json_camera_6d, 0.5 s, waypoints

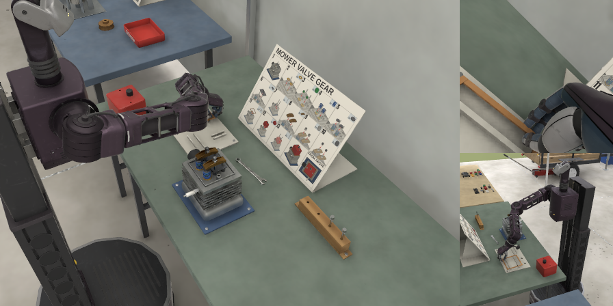R -62 -139 1649, 0 71 71, 86 -35 36, 3, tips 13 31 104, 20 47 106, 6 47 106, -8 34 53, -17 33 48. Base. Camera 1080, 1 -71 -70
{"arm": {"position": [-0.062, -0.139, 1.649], "rotation": [-0.506, -0.609, 0.611, 0.863, -0.355, 0.360], "gripper": 0.003, "thumb": [0.013, 0.031, 0.104], "index": [0.020, 0.047, 0.106], "middle": [0.006, 0.047, 0.106], "ring": [-0.008, 0.034, 0.053], "little": [-0.017, 0.033, 0.048]}, "base": [0.000, 0.000, 0.000]}

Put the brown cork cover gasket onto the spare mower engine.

{"arm": {"position": [-0.062, -0.156, 1.632], "rotation": [-0.505, -0.610, 0.611, 0.863, -0.356, 0.358], "gripper": 0.000, "thumb": [0.014, 0.039, 0.102], "index": [0.019, 0.042, 0.103], "middle": [0.005, 0.042, 0.103], "ring": [-0.008, 0.034, 0.050], "little": [-0.017, 0.033, 0.045]}, "base": [0.000, 0.000, 0.001]}
